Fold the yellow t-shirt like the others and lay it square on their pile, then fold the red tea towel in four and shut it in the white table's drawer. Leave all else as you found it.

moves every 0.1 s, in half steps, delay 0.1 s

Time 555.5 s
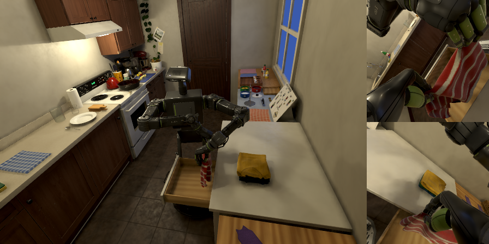C529 R527701529500600501596500473000t514542622i521557625m504557625r488551622l472553609e427649524 L513701479491598485585500448000t516462626i522447626m504449627r487453622l473451610e582651529

hold
hold
hold
hold
hold
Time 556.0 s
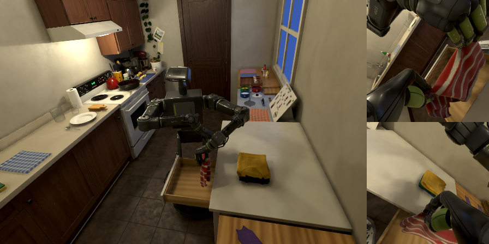C529 R527701529500600500596500473000t514542622i521557625m504557625r488551622l472553609e426649524 L513701479491598485585500448000t516462626i522447626m504449627r487453622l473451610e582651529

hold
hold
hold
hold
hold
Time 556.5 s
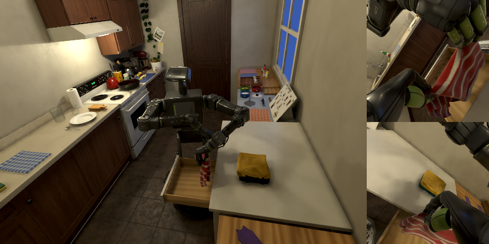C529 R527701529500600500596500473000t514542622i521557625m504557625r488551622l472553609e426649524 L513701479491598485585500448000t516462626i522447626m504449627r487453622l473451610e582651529

hold
hold
hold
hold
R502512501 L502512501
R503526500 L504526501
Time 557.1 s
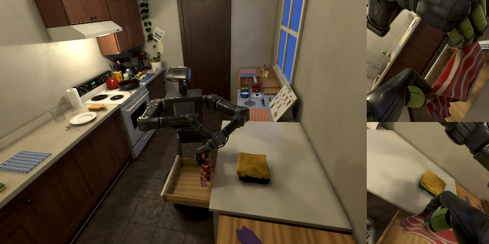C529 R527701529500600500596500473000t514542622i521557625m504557625r488551622l472553609e426649524 L513701479491598485585500448000t516462626i522447626m504449627r487453622l473451610e582651529

R503532500 L504532501
R503532500 L504532501
R500532503 L502532501e497514497
R500534503 L499530502500500500500e494510498
R499532502 L497532503e496514499
